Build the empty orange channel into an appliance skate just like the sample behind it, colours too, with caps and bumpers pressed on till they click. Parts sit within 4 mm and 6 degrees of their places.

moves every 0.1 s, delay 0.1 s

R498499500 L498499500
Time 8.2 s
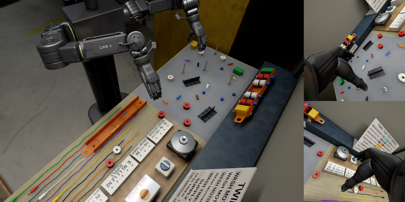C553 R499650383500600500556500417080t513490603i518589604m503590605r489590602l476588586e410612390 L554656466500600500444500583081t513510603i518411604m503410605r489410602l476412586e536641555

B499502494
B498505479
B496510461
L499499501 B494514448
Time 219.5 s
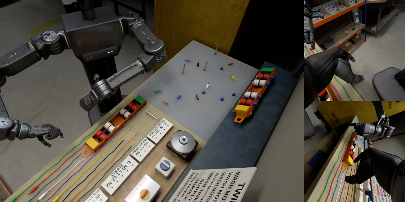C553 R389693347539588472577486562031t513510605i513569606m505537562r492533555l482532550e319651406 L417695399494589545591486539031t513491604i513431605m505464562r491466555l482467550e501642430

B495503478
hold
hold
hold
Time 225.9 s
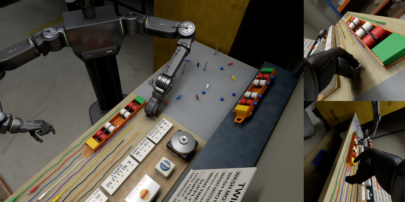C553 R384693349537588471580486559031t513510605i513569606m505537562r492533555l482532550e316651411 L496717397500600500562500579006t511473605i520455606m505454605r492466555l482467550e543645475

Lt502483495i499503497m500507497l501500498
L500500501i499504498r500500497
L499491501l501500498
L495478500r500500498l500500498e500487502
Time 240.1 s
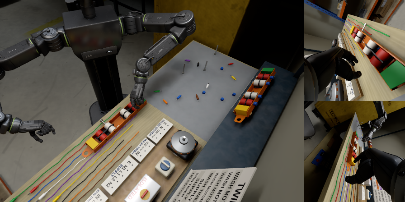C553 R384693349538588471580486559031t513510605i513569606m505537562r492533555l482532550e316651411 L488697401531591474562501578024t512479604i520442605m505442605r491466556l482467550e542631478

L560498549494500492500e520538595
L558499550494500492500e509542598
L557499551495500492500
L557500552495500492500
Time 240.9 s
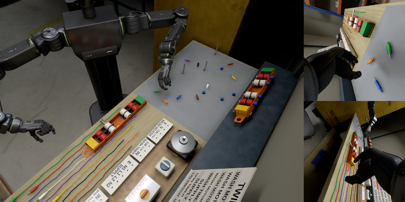C553 R384693349537588471580486559031t513510605i513569606m505537562r492533555l482532550e316652411 L525697432545581462563502578024t512479604i520442605m505442605r491466556l482467550e537656538

L556503555494499491500e450511563
L556504555495500492500e451508554
L556504556495500492500e453506545
L556504556494500492500e454511538
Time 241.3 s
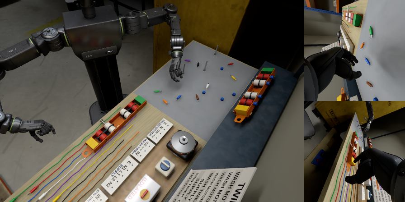C553 R384693349537588471580486559031t513510605i513569606m505537562r492533555l482532550e316652411 L542698448551574457563501577024t512479604i520442605m505442605r491466556l482467550e522660556

L555506557494499492500e457518529
L553507557494499491500e460526521
L551509558494499491500
L549511558494500492500
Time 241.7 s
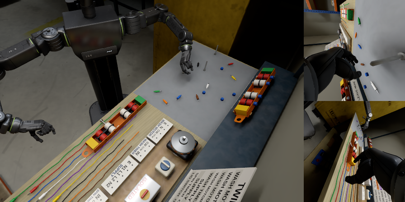C553 R384693349537588471580486559031t513510605i513569606m505537562r492533555l482532550e316652410 L559700466558567453563501578024t512479604i520442605m505442605r491466556l482467550e509667564

L546513559494500492500
L542517559494500492500e480522502
L536520557494500492500e484518500
L527522545496500494500e490515498
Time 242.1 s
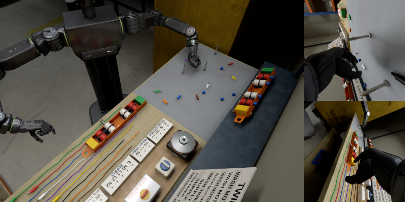C553 R384693349537588471580486559031t513510605i513569606m505537562r492533555l482532550e316652410 L573704484562558448564501577024t512479604i520442605m505442605r491466556l482467550e502675565

L519521530497500496500
L511515516
L505508507
hold
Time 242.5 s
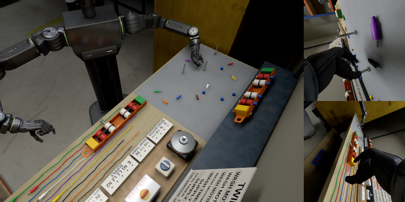C553 R384693349537588471580486559031t513510605i513569606m505537562r492533555l482532550e316651410 L578709491564555446564501577024t512479604i520442605m505442605r491466556l482467550e500679564

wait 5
L499500500
hold
hold
hold
L505503497500499499500
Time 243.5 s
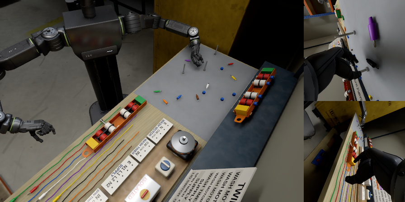C553 R384693349537588471580486559031t513510605i513569606m505537562r492533555l482532550e316651410 L578710491564555447564501577024t512479604i520442605m505442605r491466556l482467550e500679564

L510506493
L513509489
L514510488t500497500i500503500m500502500
L513510490t500495500i500505500m500505500
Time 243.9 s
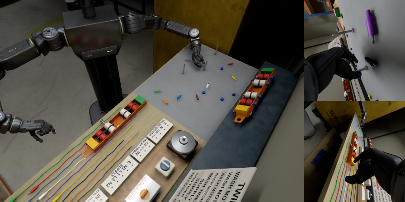C553 R384693349537588471580486559031t513510605i513569606m505537562r492533555l482532550e316651410 L581712489565554447563500578024t512479604i520442605m505442605r491466556l482467550e504680561

L511508492i500505500
L507506495t500496500i500505500m500505500
Lt500496500i500505500m500505500
Lt500496500i500505500m500505500
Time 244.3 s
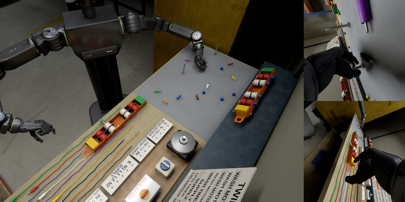C553 R384693349537588471580486559031t513510605i513569606m505537562r492533555l482532550e316651410 L584714486565554447563500578013t512474604i520448605m505448605r491466556l482467550e507681559

Lt500496500i500505500m500505500
Lt500496500i500505500m500505500
Lt500495500i500503500m500505500
Lt500498500m500501500
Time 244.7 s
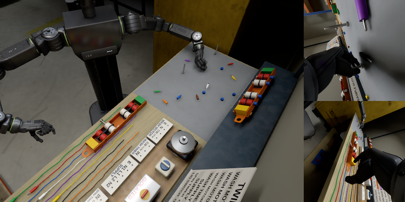C553 R384693349537588471580486559031t513510605i513569606m505537562r492533555l482532550e316651410 L585714486565554447563500578005t512471605i521453606m505454605r491466556l482467550e507682559

Lt501494498i499504499m500501499r500500499
Lt501489496i498506498m500503498r500500497l501500498
Lt502487495i498507497m499505497
L499498501
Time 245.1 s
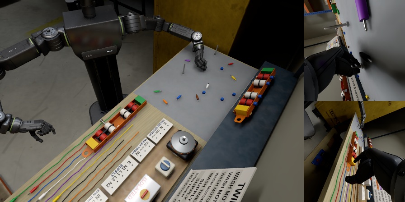C553 R384693349537588471580486559031t513510605i513569606m505537562r492533555l482532550e316651410 L584714486565554447563500578002t512469604i520453606m505454605r491466554l482467549e507681559

L498490499501500501500t502488496i498509497m499506497r500500498l501500498
L494480495503500503500r500500498
L484474484507500508500r500500498l500500498
L474473473510500512500
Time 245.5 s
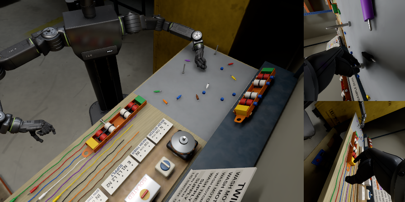C553 R384693349537588471580486559031t513510605i513569606m505537562r492533555l482532550e316651410 L584711485564556448563500578001t512469604i520454606m504456605r492466551l483467546e508677561

L464478462513500516500r500500498l500500498
L458482455514500518500
L454487452515500519500
L453490451515500520500m501504499r500499498l500499499
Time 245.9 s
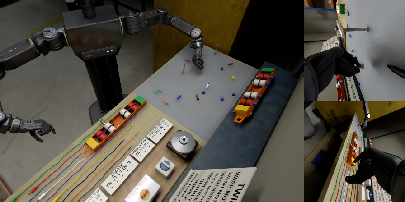C553 R384693349537588471580486559031t513510605i513569606m505537562r492533555l482532550e316651410 L573705474554573458563499578001t512469604i520454606m504456605r492466549l482467545e516663561

L452493451516500520500
L453494451516500520500
L453496451516500520500
L453497451515500520500
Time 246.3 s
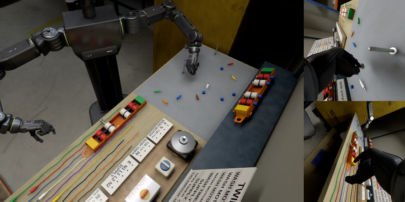C553 R384693349537588471580486559031t513510605i513569606m505537562r492533555l482532550e316651410 L558703458537589472563499578001t512469604i520454606m506456605r492465548l482466544e528653551

L453498450515500520500r500499499l500499499
L453498450515500520500
L453499451516500520500
L453501451516500520500
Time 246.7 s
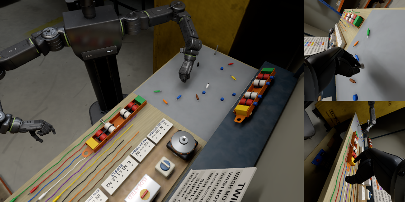C553 R384693349537588471580486559031t513510605i513569606m505537562r492533555l482532550e316651411 L543703443516598488563499578001t512469604i520454606m506456606r492465547l482465543e540649534

L454502451516500520500
L454503451515500520500
L454504451515500520500
Re501500498 L453506451515500519500e508499425
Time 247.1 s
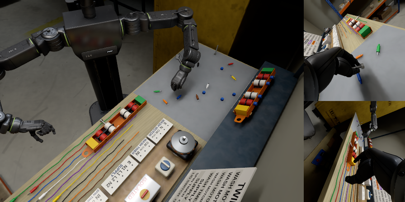C553 R384693349537588471580486559031t513510605i513569606m505537562r492533555l482532550e316651411 L528704428494600506563499578001t512469604i520454606m506456606r492465547l482465543e547649512

L454508451515500519500
L455511451515499519500
L456515453515499519500
L459519457514499518500
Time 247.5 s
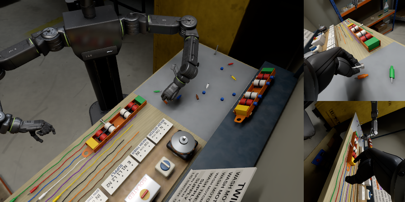C553 R384693349537588471580486559031t513510605i513569606m505537562r492533555l482532550e316651411 L513707412473594523563499577001t512469604i520454606m506456606r492465547l482465543e547650488

L469523468511499514500
L480524480507500510500
L491521491504500506500
L496516497t502490497i499506498m499503498r500499500e495506489
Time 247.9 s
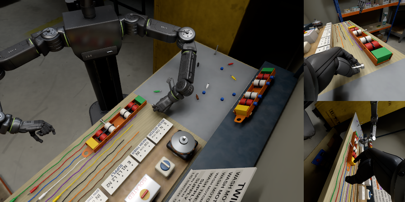C553 R384693349537588471580486559031t513510605i513569606m505537562r492533555l482532550e316651411 L503713402460585534563499577001t512469604i520454606m506456606r492465547l482465543e543656475

L499511500t501497499i500502499m500501499r500499500e497503493
L500509500t500501500i500499500m500499500r500501500
Lt500501500i499499500m500499500r500501500
Lt500502500i500498500m500497501
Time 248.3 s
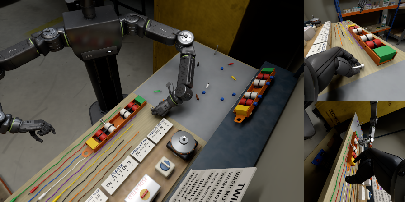C553 R384693349537588471580486559031t513510605i513569606m505537562r492533555l482532550e316651411 L502717402458584535563500577003t512471605i521453606m506456605r492465547l482465543e542657473

Lt500502500i500497500m500496501
Lt500505500i500493500m500490502r500500501l500500501
L502503501t500508500i499491500m501483502r500502502
Lm500482502r500501505l500502504
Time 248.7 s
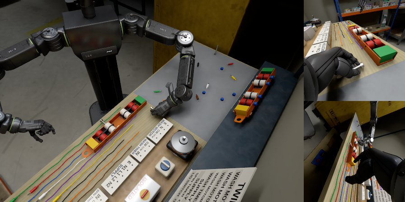C553 R384693349537588471580486559031t513510605i513569606m505537562r492533555l482532550e316651411 L502717402458584535563500577010t512474605i520448606m505455603r492465548l482465543e542657473

Lt501503499i500497499m500482502r500501504l501503504
Lt501499500m499485503l501501504
Lm499487504r500500502l500500503
hold
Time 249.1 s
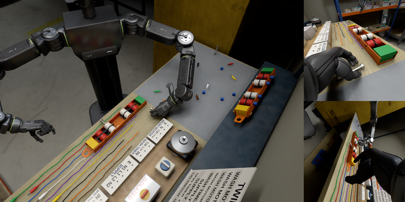C553 R384693349537588471580486559031t513510605i513569606m505537562r492533555l482532550e316651411 L502717402458584535563500577022t513478604i520444605m505443603r492466552l482467548e542657473

Lm499490504r500500502
Rt500498500i501503500m500500504 Lm499490504l500500501
Rt500492501i503510501m499504520 Lm499490505r500500502
Rt500485500i505515500m499524537
Rt500483498i505513499m500544536
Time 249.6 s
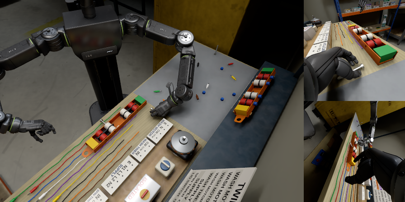C553 R384693349537588471580486559040t512504605i515576606m505537575r492533555l482532550e316651411 L503717402458584534563500577022t513477605i520444605m505443604r492467555l482467550e542657473

Rt500488498i504510498m501546522 Lm500490505
Rm501529505
Rm501515500
hold
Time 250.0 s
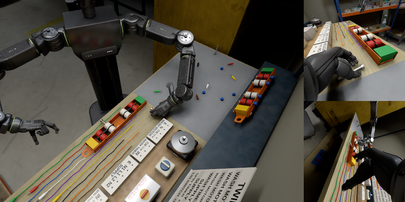C553 R384693349537588471580486559080t512490603i519589604m505585605r492533555l482532550e316651411 L503717401458584534563500578021t513477605i520444605m505444605r492466555l482467550e542657473

R503500502t500502501i501497501m500496500 L499503502t500502500i500499500m500488504
R515501507501499501500t500508501i501492501m500488500 L499494502m500487504
R531502513502498503500t500511501i500489501m500488500 L502484502500500499500
R548503520503497505500t500511501i500488500m500488500 L514478503499498495500
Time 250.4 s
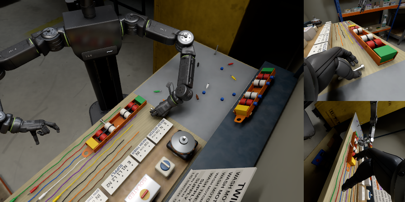C553 R386693350537588471580486559076t512493604i520583606m505580605r492533555l482532550e316652410 L502716402458584534563500577026t513479605i520443605m505438608r492466555l482467550e542656473

R561503525503496506500i500489499m500488500 L529475505497496491500m500503499
R568503528503495507500t500504499i500489500m500488500e529498474 L544477515496494486500m500509497
R572502529504495507500t500504498i500488500m500488500 L554480526495493483500m500509497
R573502529504495507500t500507499i500487500m500489500 L557483537495493481500m500506498
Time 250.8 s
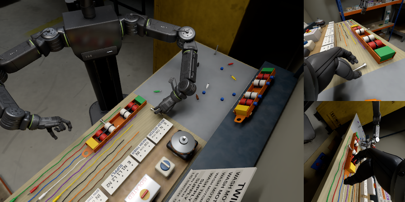C553 R404695357532592476578489562051t512504605i520569605m505566605r492533555l482532550e324652403 L512709404465589530559496580026t513479605i520443605m505438607r492466555l482467550e545651482

R574502530504495506500t500510500i500489500m500495500e531501479 L557486544494493480500e509485558
R573503530504495506500t500512500i500495500m500496500e550496471 L555489549494493480500
R573502530504495506500t500511500i500498500e557493471 L553491552494492480500
R573502529504495507500t500501500i500498500 L550493555494492480500
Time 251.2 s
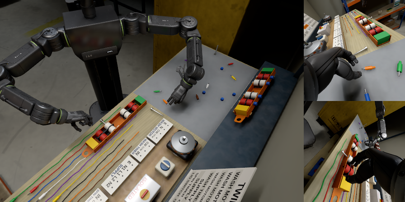C553 R427696366526595482575492565029t512515605i520557605m505558605r492533555l482532550e339650393 L530705417483596522551490585025t513479605i520443605m505442605r492466555l482467550e548647501

R573503529504496507500t501505499i499495499m500495499r500500499l500501499 L549494556494492480500
R573503529504496507500t500504500i500499500m500499500r500500501l500501500 L548494557495492480500
R573503529504496507500t500506499i500498499m500498499r500501500e574498487 L547495559495492479500
R573504530503495507500t501512497i500496499m500496498r500501498l500500499e578497492 L545497560495492479500e478507561
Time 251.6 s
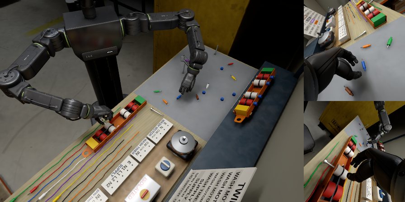C553 R450697375519597488572495569021t513521604i520554605m505554605r492533555l482533550e361649387 L547703434502599514540486590024t513479605i520443605m505442605r492466555l482467550e544649523

R573505530503495506500t500501500i500501500m500501500r499500500l500499500e580498499 L544497560495492479500e475508559
R572506530503495506500i500503501m500503501r500500501e582501505 L543498561495492480500e471511556
R572506530504496506500l500500501e583503513 L542498561495492480500e468511553
R571507530504496506500e586505521 L541499562495492480500e466510549
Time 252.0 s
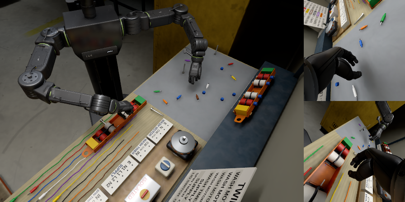C553 R473699384511599493569498573018t513524604i520555605m505555605r492534555l482532550e386649387 L562703452523597509528484595024t513479605i520443605m505442605r492466555l482467550e535652541

R571509531504496506500i500501500 L540500562494492479500e463509546
R569513531503495506500 L539501563494492479500e460510544
R563517532503496506500 L539501564495492479500e460510539
R545521528502497505500 L538502565495492479500e460512534
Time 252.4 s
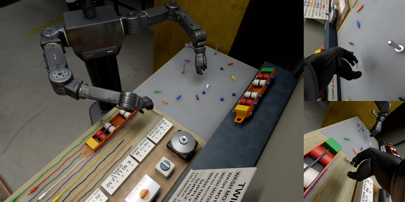C553 R496702394504600498565499576021t513523604i520556605m505556605r492534556l482533550e414652398 L576703471543590506517486598024t513479605i520443605m505442605r492466555l482467550e523655556

R526523522501498503500 L537502565495492479500e461514529
R510518514 L535503565494492479500
R502510507500499500500 L533503566494492480500
L531505567494492480500
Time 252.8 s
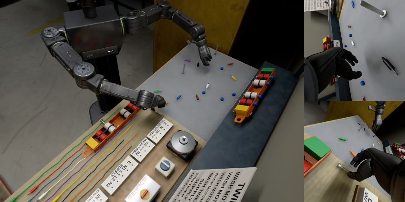C553 R505709400500600500563501577021t513523604i520556605m505556605r492534556l482533550e423656406 L589704492562579505506489599024t513479605i520443605m505442605r492466555l482467550e511660565

R499501501 L530507568495492479500
L524510569495492480500e467518512
L519511567495492480500e468518510
L511512555496493484500e474519506
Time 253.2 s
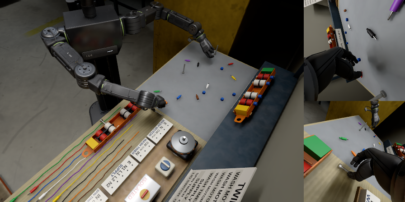C553 R505709401500600500563500578021t513523604i520556605m505556605r492534556l482533550e424656407 L598705512576564506496496600024t513479605i520443605m505442605r492466555l482467550e500665569

L507512540497494488500e482518502
L503509523
hold
hold
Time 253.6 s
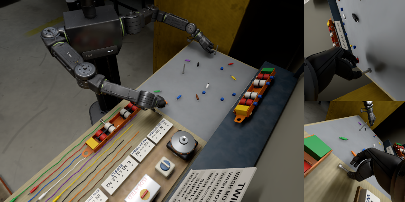C553 R505709401500600500563500578021t513523604i520556605m505556605r492534556l482533550e424656407 L601709525583555508490500599024t513479605i520443605m505442605r492466555l482467550e495670570

R499499501
hold
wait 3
R498499501 L498498500
R497499500
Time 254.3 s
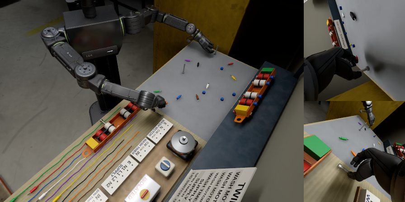C553 R505709401500600500563500578021t513523604i520556605m505556605r492534556l482533550e424656407 L601709525584554509490500599024t513479605i520443605m505442605r492466555l482467550e495670570

L498498500
hold
R498499501
hold
hold
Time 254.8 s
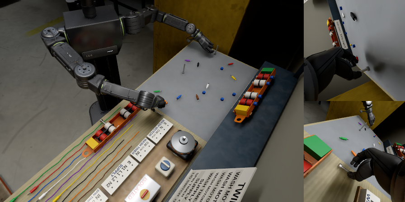C553 R505709401500600500563500578021t513523604i520556605m505556605r492534556l482533550e424656406 L601709525584554509490500599024t513479605i520443605m505442605r492466555l482467550e495670570

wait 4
R498506502500497500500 L505503501
R497512504501494500500 L511507502
R496518505501493500500 L517511502
R494519506t500502500i500498500m500498500 L519512502t500497500i500502500m500503500
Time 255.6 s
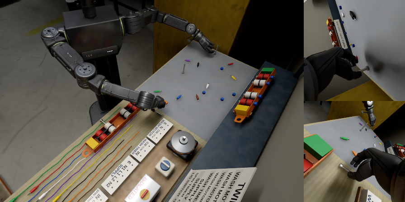C553 R504712401500600500560500580021t513523604i520556605m505556605r492534556l482533550e425658408 L603710526584554509490500599024t513479605i520443605m505442605r492466555l482467550e497672568

R493518505t500504500i500495500m500496500 L517511502t500494500i500504500m500505500
R493515505t500504500m500495500 L513508502500500500500i500504500m500505500
R494510504t500504500i500495500m500495500 L508505501t500494500i500504500m500506500
Rt500503500i500495500m500495500 Lt500495500i500504500m500506500
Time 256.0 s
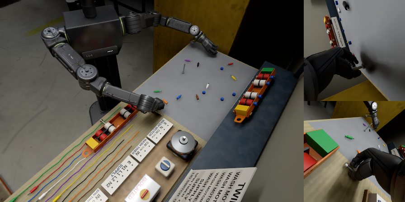C553 R503717402500600500558500582013t513526604i520552605m505552605r492534556l482533550e424661407 L609714526584554509490500599015t513474605i520446605m505447606r492466555l482467550e501677565

Rt500503500i500495500m500495500 Lt500495500i500505500m500506500
Rt501504500i500495500m500495500 Lt500495500i500505500m500506500
Rt501505500i500494500m500495500 Lt500494500i500505500m500506500
Rt501506500i500495500m500495500 Lt500499499i500505500m500501499
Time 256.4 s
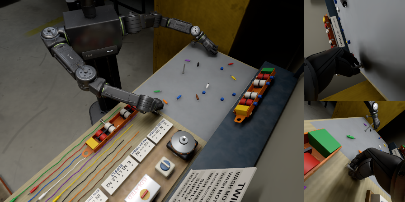C553 R502718403500600500558500582006t511527605i520546606m505546605r492534556l482533550e423661407 L610715526584554509490500599004t513470605i520452605m505454606r492466555l482467550e502677564

Rt501505499i500498499m500499499 Lt500494498i499502499m500503498
Rt502509497i499497498m500497498r500500498l500500498 Lt501489496i499503498m500505497r500500498l501500499
Rt502514495i498496497m499496497l501500498 Lt502485495i498504498m499507497l501500498
Rm499495497r500500497 Lm499506497r500500497
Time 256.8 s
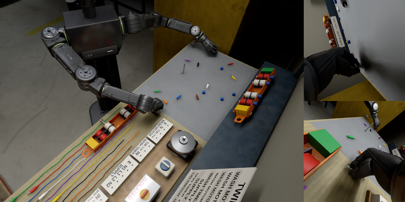C553 R502717403500600500558500582004t511527605i520543606m506545605r492534555l482533549e423661407 L610715526584554509490500599002t512468605i520452605m506455605r492466554l482467549e502677564

R499500501t503516495i499494497m499493497l501500498 L499497500i498506498l500500498
R498490501500500499500r500500498 L497489498500501501500t502488496i499507497r500500498l500500498
R495477501r500500498l500500498 L493479493501502503500i499508497r500500498
R485461502499502498500 L482474481502503507500
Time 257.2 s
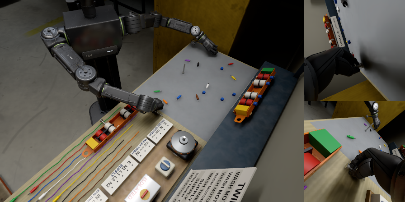C553 R502717403500600500558500582003t512529605i521544606m505545605r492534552l483533547e422660406 L610713526583555508490500600001t513467604i520452605m505456605r492467552l482467547e502675565

R471451504499503498500t502514496r500500498l500500498e458468464 L469474467504505512500t501488496r500500498l500500498
R455449506499503498500 L459479454505506515500e513432509
R443452508499503498500r500500498l500501498 L453485447505507517500r500500498
R434459510499503498500 L451489444505507518500r499499498l500499498
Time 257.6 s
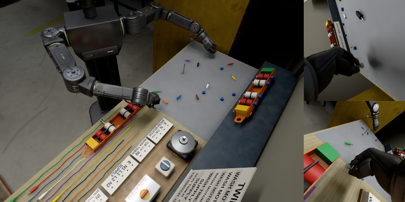C553 R494703404502600498560500580003t512529605i521544606m505545605r492534550l482533545e406649394 L601706516577564507495495600001t512467605i520452605m505456605r492467550l482467545e504655569

R430466511499503498500t502515495r499501498 L450492443505507519500
R426474512500503499500 L450493443505507519500e521468488
R424481512500503499500 L450494443505508519500e523479485
R423492512500504499500 L450495443505508519500r500499499l500499499e526486482
